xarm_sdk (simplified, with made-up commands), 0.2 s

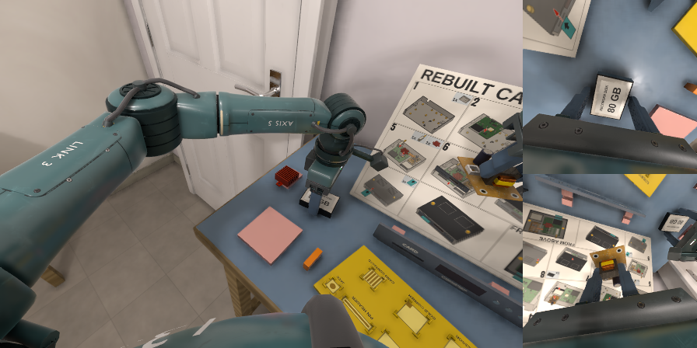R 432 -259 204, 41 1 -91, -1 100 1, 29. L 488 -28 19, 0 0 -100, -95 32 0, 68. Base. Camera 110 19 436, 70 17 -69, 23 -97 0
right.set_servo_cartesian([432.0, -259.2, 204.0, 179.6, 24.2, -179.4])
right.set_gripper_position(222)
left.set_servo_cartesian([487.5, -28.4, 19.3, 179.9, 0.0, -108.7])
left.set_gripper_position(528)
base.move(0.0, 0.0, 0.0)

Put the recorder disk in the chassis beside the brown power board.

right.set_servo_cartesian([431.9, -259.1, 204.3, 179.6, 24.3, -179.4])
right.set_gripper_position(147)
left.set_servo_cartesian([487.3, -28.6, 19.6, 179.9, 0.0, -108.8])
left.set_gripper_position(350)
